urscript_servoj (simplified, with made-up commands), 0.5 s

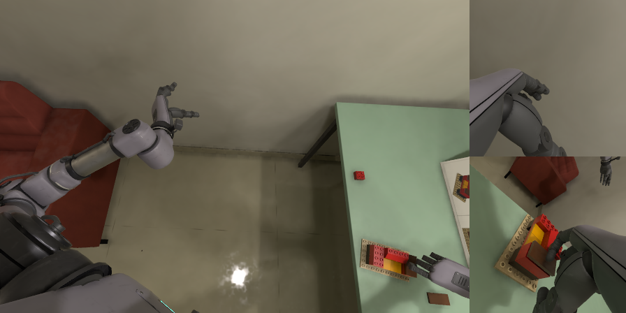R joints 31 38 45 74 -95 -133, 477 -502 64, 31 10 -95, -18 98 4, 25, tips 15 19 109, 23 74 110, 5 43 74, -11 40 66, -27 38 59. L joints -19 48 131 159 68 -53, 463 401 247, 83 -5 -56, -23 -94 -25, 96, tips 15 12 123, 26 -106 124, 5 -106 125, -16 -106 122, -40 -102 103. Torso joints 525. Base. Camera 206 31 832, 30 20 -93, 56 -83 0
right: servoj([0.5486, 0.6600, 0.7787, 1.2839, -1.6557, -2.3216])
right: rq_move(189)
right: set_thumb([0.015, 0.019, 0.109])
right: set_index([0.023, 0.074, 0.110])
right: set_middle([0.005, 0.043, 0.074])
right: set_ring([-0.011, 0.040, 0.066])
right: set_little([-0.027, 0.038, 0.059])
left: servoj([-0.3229, 0.8410, 2.2912, 2.7803, 1.1905, -0.9307])
left: rq_move(0)
left: set_thumb([0.015, 0.012, 0.123])
left: set_index([0.026, -0.106, 0.124])
left: set_middle([0.005, -0.106, 0.125])
left: set_ring([-0.016, -0.106, 0.122])
left: set_little([-0.040, -0.102, 0.103])
set_torso([0.525])
set_base([0.000, 0.000, 0.0000])

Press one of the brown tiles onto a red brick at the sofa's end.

right: servoj([0.5402, 0.6406, 0.7260, 1.2707, -1.6232, -2.3720])
right: set_thumb([0.015, 0.018, 0.109])
right: set_index([0.024, 0.074, 0.110])
right: set_ring([-0.011, 0.040, 0.065])
left: servoj([-0.3304, 0.8512, 2.2952, 2.7809, 1.1943, -0.9214])
left: set_index([0.026, -0.105, 0.124])
set_base([0.000, 0.000, 0.0002])
